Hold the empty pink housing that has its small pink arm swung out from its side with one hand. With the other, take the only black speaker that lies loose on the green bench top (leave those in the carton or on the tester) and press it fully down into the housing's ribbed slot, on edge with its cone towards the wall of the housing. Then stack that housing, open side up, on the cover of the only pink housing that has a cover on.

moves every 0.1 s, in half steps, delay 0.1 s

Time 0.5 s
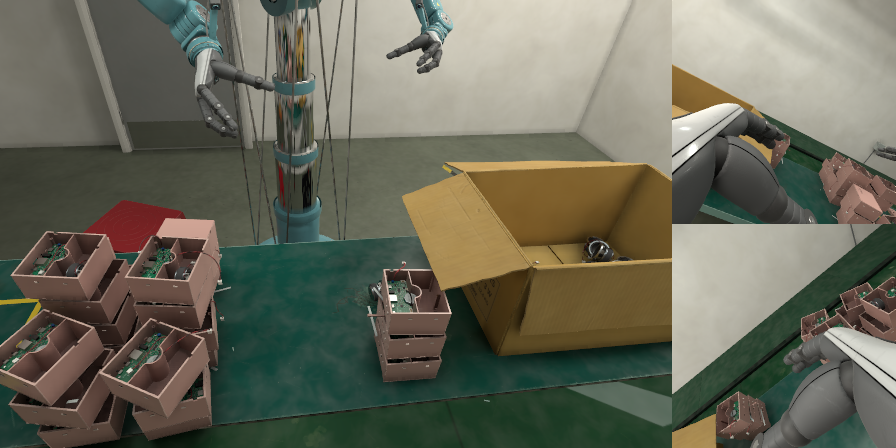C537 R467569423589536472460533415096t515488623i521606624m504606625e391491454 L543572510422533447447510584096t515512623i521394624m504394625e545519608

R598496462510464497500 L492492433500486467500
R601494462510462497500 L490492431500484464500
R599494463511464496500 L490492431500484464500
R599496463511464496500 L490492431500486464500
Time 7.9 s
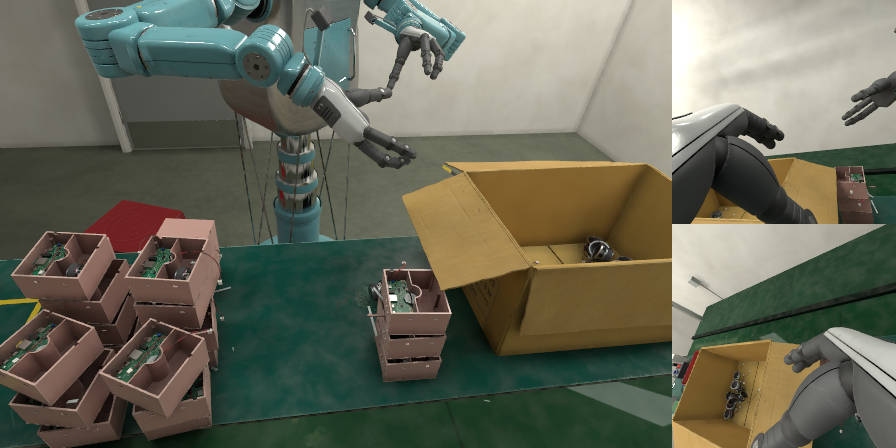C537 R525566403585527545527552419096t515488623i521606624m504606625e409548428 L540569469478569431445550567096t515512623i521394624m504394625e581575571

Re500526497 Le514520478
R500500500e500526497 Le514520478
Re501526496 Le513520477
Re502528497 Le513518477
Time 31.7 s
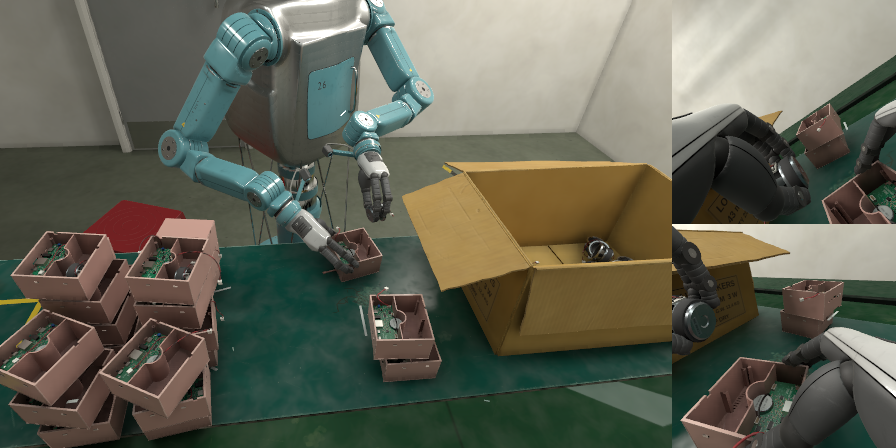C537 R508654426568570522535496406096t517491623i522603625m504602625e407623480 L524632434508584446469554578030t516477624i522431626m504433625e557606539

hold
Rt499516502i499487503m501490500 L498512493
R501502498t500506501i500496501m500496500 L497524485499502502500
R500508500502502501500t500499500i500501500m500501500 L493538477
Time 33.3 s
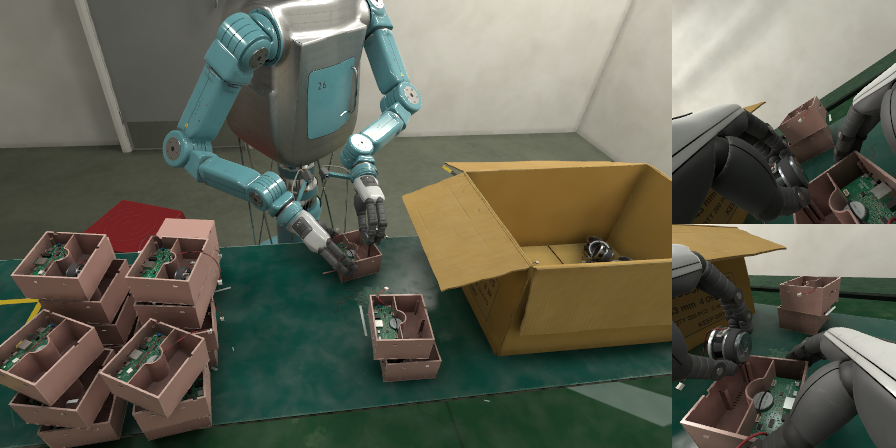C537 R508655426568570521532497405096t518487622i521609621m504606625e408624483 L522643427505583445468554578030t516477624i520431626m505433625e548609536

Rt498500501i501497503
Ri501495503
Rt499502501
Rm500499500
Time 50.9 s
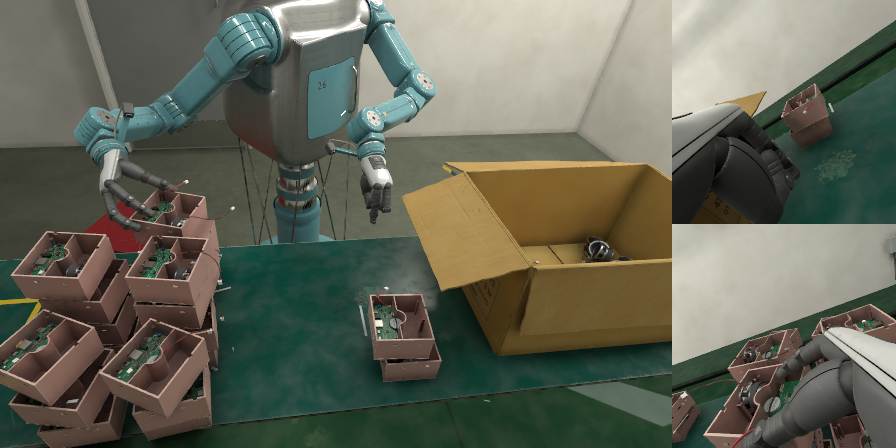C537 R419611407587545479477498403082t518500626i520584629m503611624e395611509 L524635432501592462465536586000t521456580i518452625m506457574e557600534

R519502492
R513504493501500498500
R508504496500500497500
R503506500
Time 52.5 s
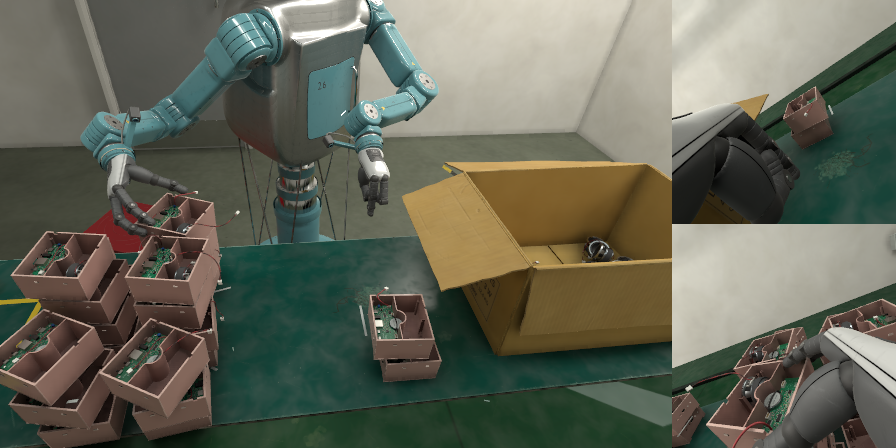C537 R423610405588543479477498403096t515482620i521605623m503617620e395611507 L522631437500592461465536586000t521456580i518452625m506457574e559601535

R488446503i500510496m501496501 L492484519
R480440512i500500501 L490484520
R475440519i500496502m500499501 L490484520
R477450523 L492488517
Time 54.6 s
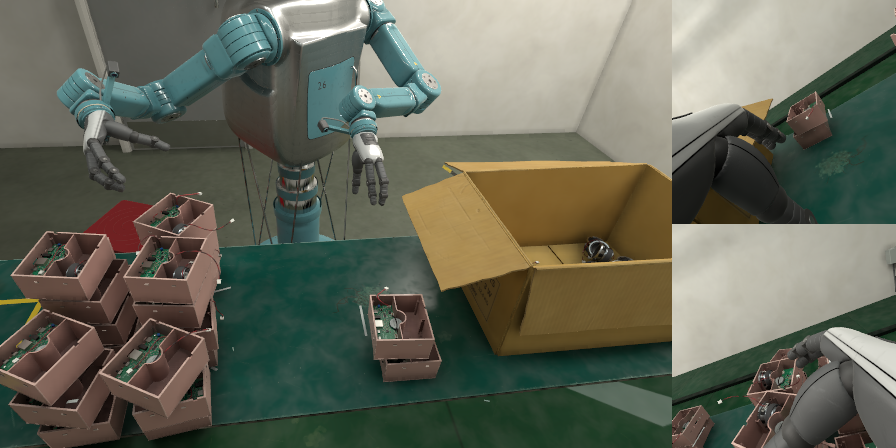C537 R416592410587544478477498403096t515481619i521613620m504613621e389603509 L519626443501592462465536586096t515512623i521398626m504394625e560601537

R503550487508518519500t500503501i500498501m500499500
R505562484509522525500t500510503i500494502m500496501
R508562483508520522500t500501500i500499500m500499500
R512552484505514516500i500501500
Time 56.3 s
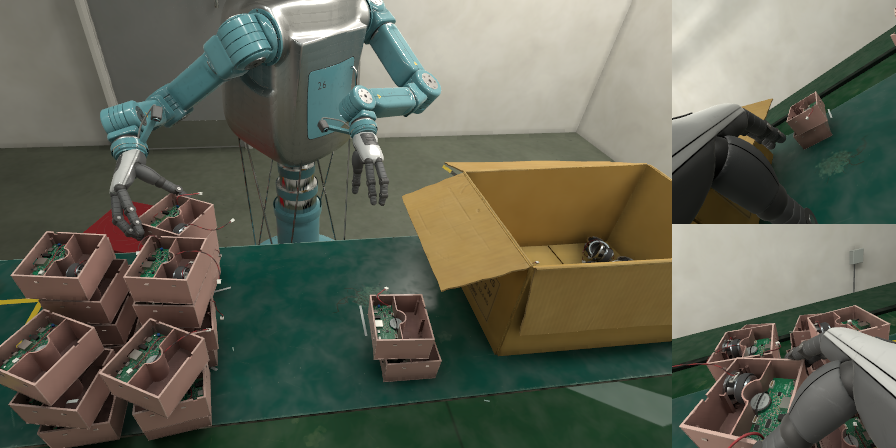C537 R422614403572561468460499409096t515485622i522609623m504605625e392607511 L519627443501592462465536586096t515512623i521398626m504394625e560601537

hold
R500500500m499500500
Rt500506502i499495502m500500501
Rt500512503i499491503m500497501
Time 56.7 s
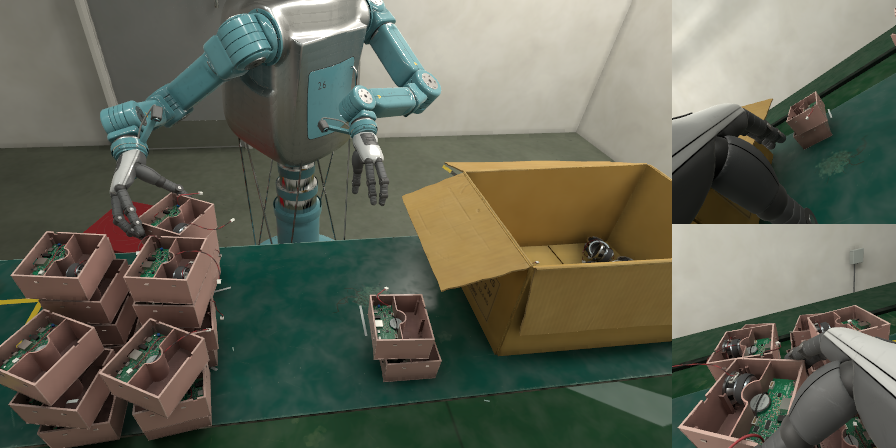C537 R422614403572562468460499409096t515484621i521608623m504602625e392607511 L519627443501592462465536586096t515512623i521398626m504394625e560601537

Rt500516504i499488504m500494501
hold
Ri499488504m500494500
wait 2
R500502500500496500500
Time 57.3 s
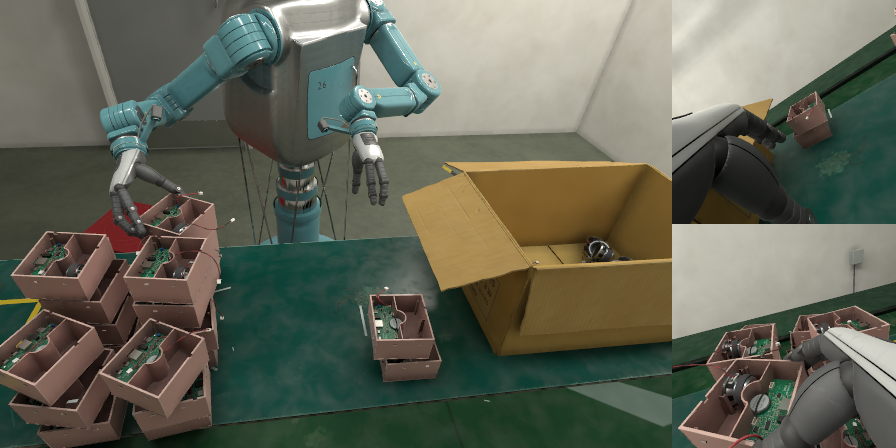C537 R422614403572562467459499409096t516488622i521605624m504601626e392607511 L519627443501592462465536586096t515512623i521398626m504394625e560601537

R500502497500492500500
R498500496500486500500
R499500494500482500500
R499502494500480500500
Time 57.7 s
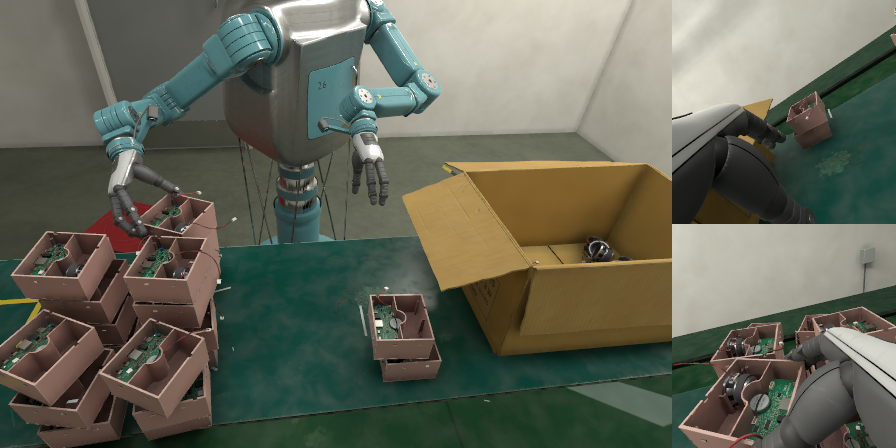C537 R422614403574562473466499406096t516488622i521606624m504601626e390605510 L519627443500592462465536586096t515512623i521398626m504394625e560601537

R499502494500482500500t498512502
R498502496500484500500
R500502497500488500500
R500502497t497509502
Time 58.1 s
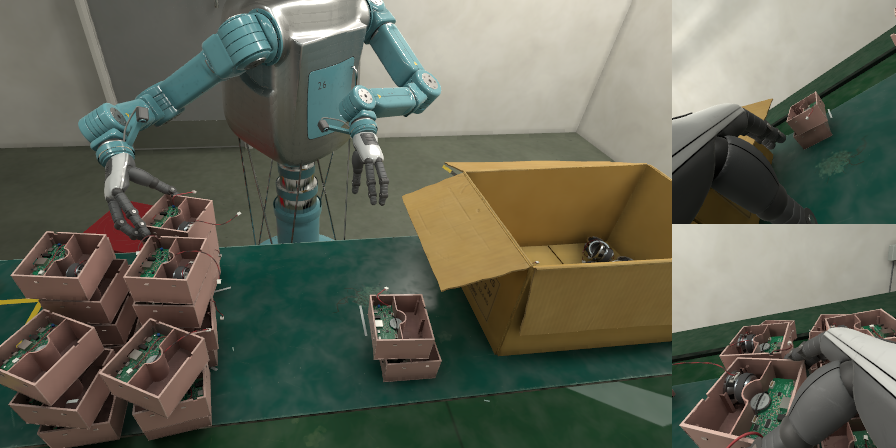C537 R422614402577562483479498402096t517490623i521607624m504602625e388604505 L519626443500592462465536586096t515512623i521398626m504394625e560601537

hold
hold
hold
Rt498505501i500493502m500496500
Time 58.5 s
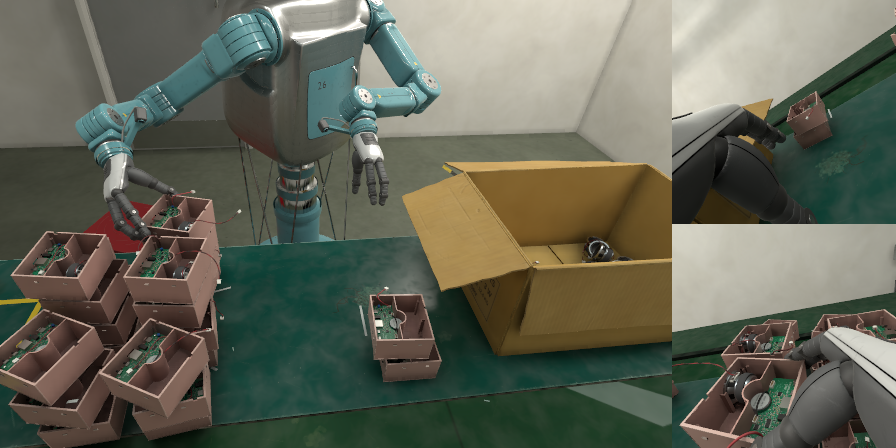C537 R422614402577562483480498402096t516488623i521607624m504602625e388604505 L519626443501592462465536586096t515512623i521398626m504394625e560601537

Rt500501500i500499500m500499500
Rt500499500i500501499m500501500
Ri500502499m500501500
Rt500499500i500503499m500502500
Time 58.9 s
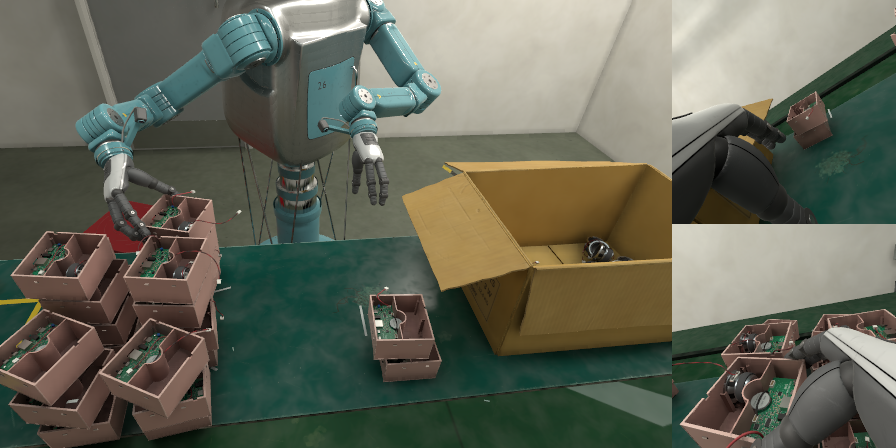C537 R422614402577562483480499402096t517486622i522608623m504604625e388604505 L519627443501592462465536586096t515512623i521398626m504394625e560601537

Rt500499500i500503498m500503500
Rt499494497i499507495m500508497
Rt498494496i499506496
Rt498496497i500503499m500504498
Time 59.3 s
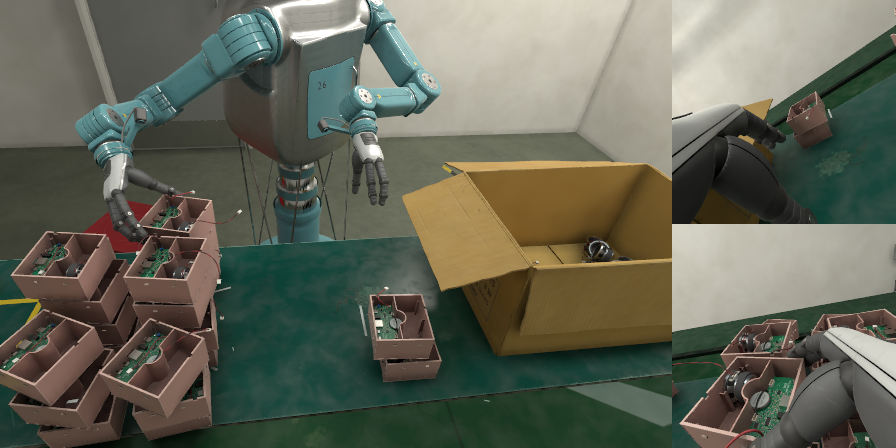C537 R422614402577562483480499402096t517480620i521613620m504609624e388604504 L519626443501592462465536586096t515512623i521398626m504394625e560601537

Ri500498501
Rt499500499i500496503
Rt500502501
R497496500t500503501i500498501
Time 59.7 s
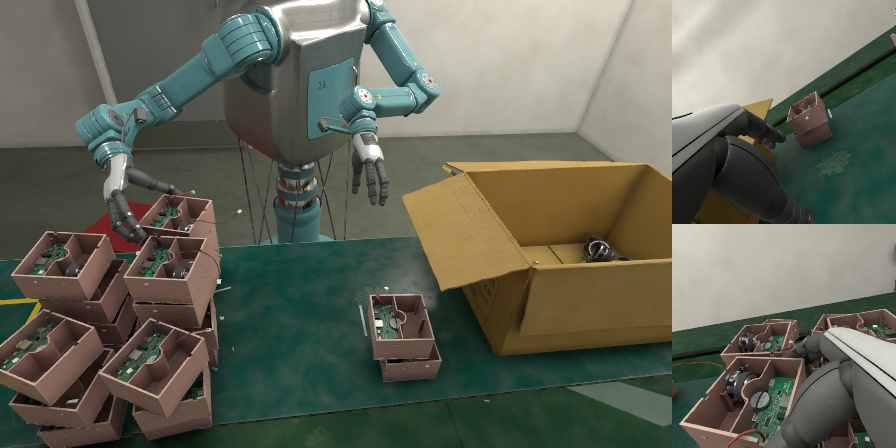C537 R422615402577562483480499402096t515479618i521613621m504612623e388604504 L519627443501592462465536586096t515512623i521398626m504394625e560601537

R492490501
R485484503t500502501
R478476506
R475466509
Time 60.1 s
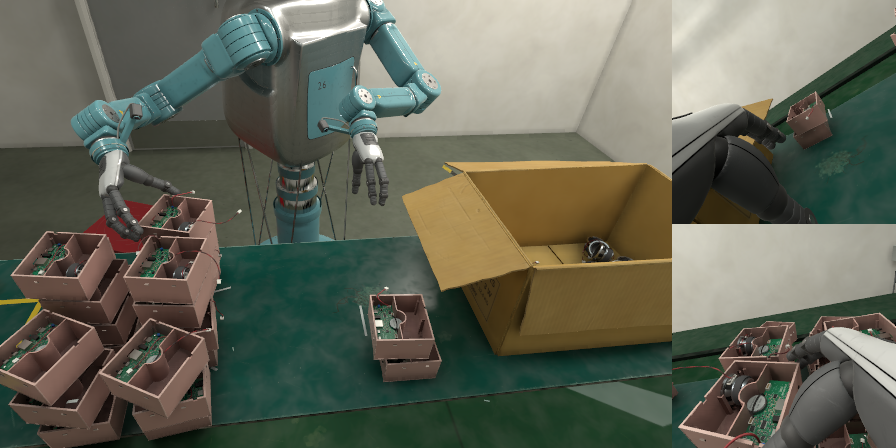C537 R418611403577562483479499402096t515482620i521611621m504612623e387602505 L519627443500592462465536586096t515512623i521398626m504394625e560601537

R479454511
R485440516e488480503
R488426521e494492495
R490428523e495492494 L500498500e502494497
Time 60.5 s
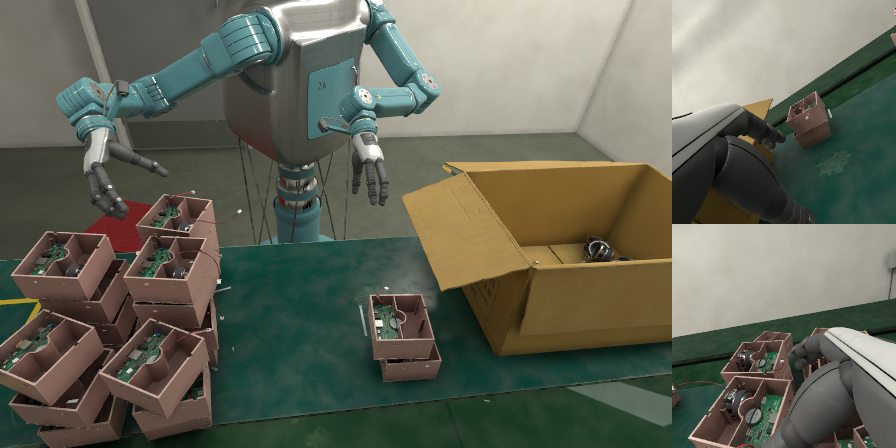C537 R415599406577562483479499402096t515482620i521611621m504612623e385599505 L520627443501592462465536586096t515512623i521398626m504394625e561601537

R494444518e495492494
R497464510e498498493
R499484504e501502493
hold
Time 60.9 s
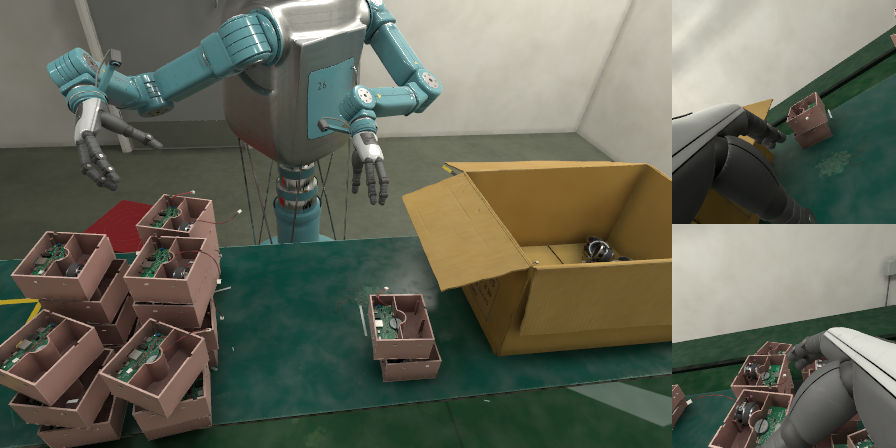C537 R414590409577562483480499402096t515482620i521611621m504612623e384598504 L519626443500592462465536586096t515512623i521398626m504394625e561600536

hold
hold
hold
hold
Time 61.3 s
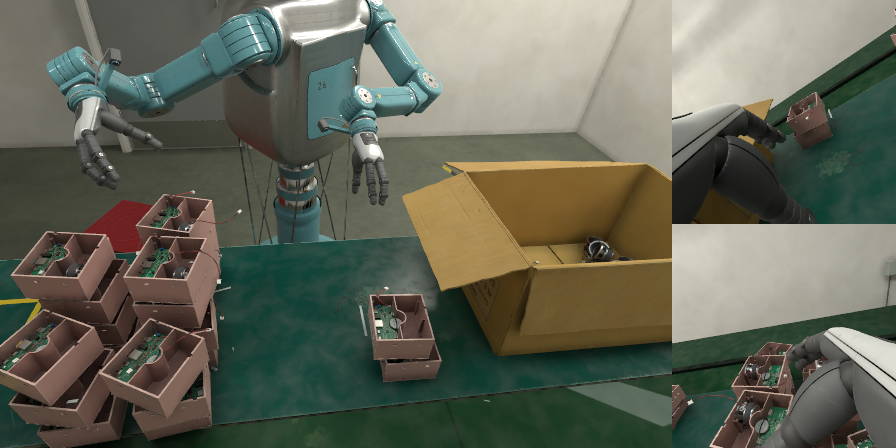C537 R414590409577562483480499402096t515482620i521611621m504612623e384598504 L519626443500592462465536586096t515512623i521398626m504394625e561600536

hold
hold
hold
hold
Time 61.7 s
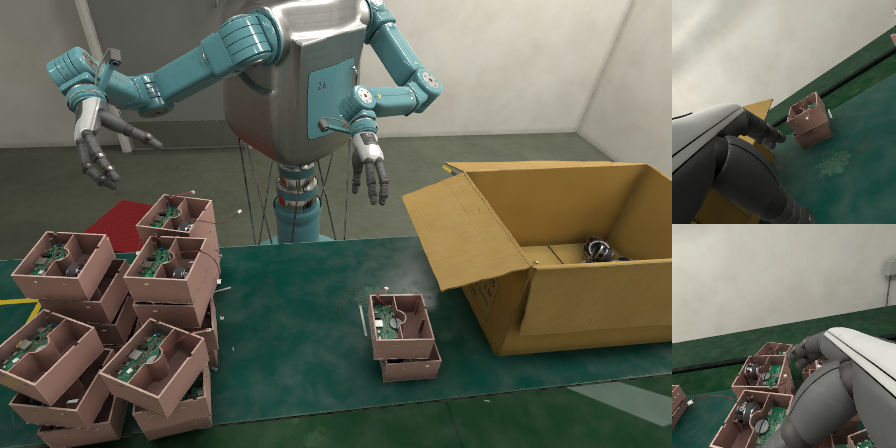C537 R414590409577562483480499402096t515482620i521611621m504612623e384598504 L519626443501592462465536586096t515512623i521398626m504394625e561600536

done
